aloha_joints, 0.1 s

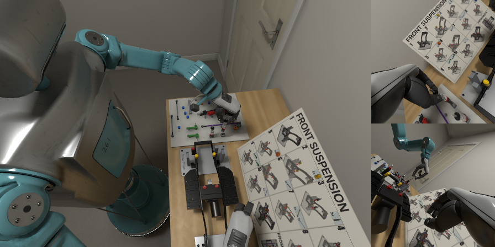R joints 29 31 -2 98 88 -70 -59, 529 -206 146, 35 44 -82, 29 78 55, 12, tips 15 33 124, 21 60 125, 4 60 125. L joints 57 28 -49 114 32 -96 48, 512 113 143, 1 -1 -100, -99 15 -1, 3, tips 15 -33 124, 16 -59 126, 7 -44 65. Torso joints 324. Base. Camera 405 -289 732, -6 55 -83, 100 3 -6
[0.999, 0.490, -0.854, 1.994, 0.563, -1.673, 0.839, 0.03, 0.015, -0.033, 0.124, 0.016, -0.059, 0.126, 0.007, -0.044, 0.065, 0.499, 0.539, -0.036, 1.708, 1.536, -1.229, -1.026, 0.13, 0.015, 0.033, 0.124, 0.021, 0.060, 0.125, 0.004, 0.060, 0.125, 0.324, 0.000, 0.000, 0.000]

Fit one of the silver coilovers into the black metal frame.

[1.034, 0.488, -0.839, 1.986, 0.669, -1.626, 0.706, 0.00, 0.016, -0.041, 0.122, 0.017, -0.052, 0.124, 0.006, -0.044, 0.065, 0.499, 0.539, -0.036, 1.708, 1.536, -1.229, -1.026, 0.12, 0.015, 0.033, 0.124, 0.022, 0.060, 0.125, 0.004, 0.060, 0.125, 0.324, 0.000, 0.000, 0.000]
